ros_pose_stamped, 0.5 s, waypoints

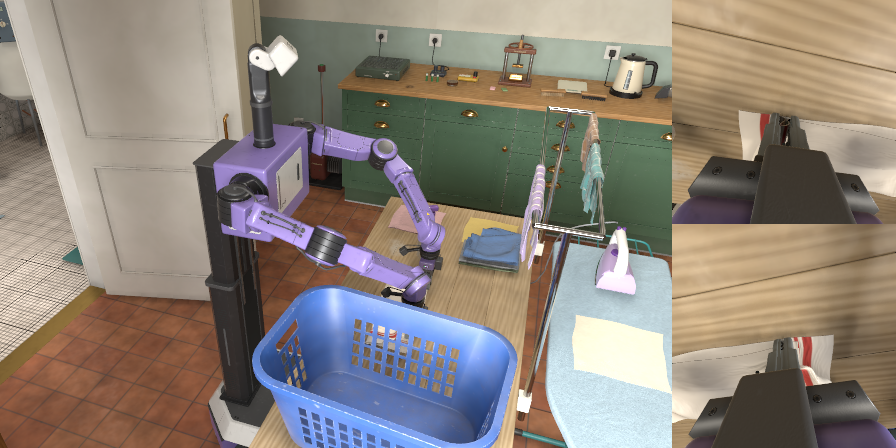R 562 -129 815, 0 0 -100, -2 -100 0, 2. L 565 138 817, 0 0 -100, -2 -100 0, 15. Base. Camera 761 -1435 2032, -27 80 -53, 95 31 -1
right_pose: {position: {x: 0.5620, y: -0.1290, z: 0.8149}, orientation: {x: 1.000, y: -0.011, z: -0.002, w: 0.001}}
right_gripper: {position: 0.0023}
left_pose: {position: {x: 0.5650, y: 0.1379, z: 0.8168}, orientation: {x: -1.000, y: 0.009, z: -0.002, w: 0.001}}
left_gripper: {position: 0.0148}
base: {forward: 0.0000, left: 0.0000, turn_left: 0.000}

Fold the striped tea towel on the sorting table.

right_pose: {position: {x: 0.5627, y: -0.1339, z: 0.8139}, orientation: {x: 1.000, y: -0.011, z: -0.002, w: 0.001}}
right_gripper: {position: 0.0233}
left_pose: {position: {x: 0.5661, y: 0.1424, z: 0.8161}, orientation: {x: -1.000, y: 0.009, z: -0.003, w: 0.001}}
left_gripper: {position: 0.0348}
